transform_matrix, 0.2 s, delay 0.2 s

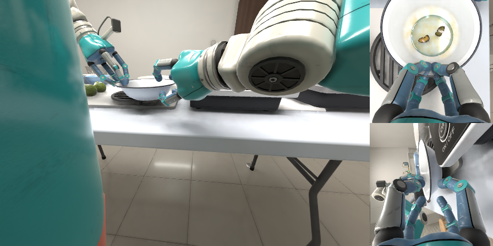R 294 323 828, -1 96 -28, -70 -20 -68, 34, tips 0 -24 123, 23 0 123, 0 23 123, -24 0 123. L 236 485 821, 39 -38 -84, -6 -92 39, 2, tips 0 8 122, 7 0 122, 0 -8 123, -8 0 122. Camera 138 71 875, 57 69 -44, 77 -63 0
right matrix: 0.713 -0.701 -0.007 0.294 -0.192 -0.204 0.960 0.323 -0.674 -0.683 -0.280 0.828; gripper: 0.034; thumb: 0.000 -0.024 0.123; index: 0.023 0.000 0.123; middle: 0.000 0.023 0.123; ring: -0.024 0.000 0.123
left matrix: 0.920 -0.063 0.386 0.236 0.096 -0.920 -0.380 0.485 0.379 0.387 -0.841 0.821; gripper: 0.002; thumb: 0.000 0.008 0.122; index: 0.007 0.000 0.122; middle: 0.000 -0.008 0.123; ring: -0.008 0.000 0.122

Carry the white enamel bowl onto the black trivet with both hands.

right matrix: 0.713 -0.701 -0.007 0.294 -0.191 -0.204 0.960 0.282 -0.674 -0.683 -0.280 0.864; thumb: 0.000 -0.023 0.123
left matrix: 0.920 -0.063 0.386 0.233 0.097 -0.920 -0.379 0.519 0.379 0.386 -0.841 0.821; gripper: 0.000; thumb: 0.001 -0.007 0.113; index: -0.014 -0.002 0.107; middle: 0.002 0.017 0.105; ring: 0.014 -0.002 0.106
